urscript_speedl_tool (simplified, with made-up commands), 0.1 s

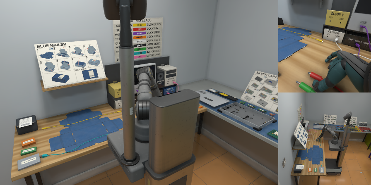R 4 748 1208, -50 82 -29, -50 0 87, 43, tips 14 1 100, 13 76 101, 5 36 62. Base. Camera 753, 0 40 92, 100 1 0

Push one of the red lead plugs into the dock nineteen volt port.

speedl(in_tool([0.001, 0.017, 0.013, 0.00, 0.00, 0.00]), a=5)
rq_move(140)
set_thumb([-0.002, -0.010, -0.006])
set_index([-0.003, 0.010, -0.002])
set_middle([0.000, -0.003, 0.010])
set_base([0.000, 0.000, 0.00])
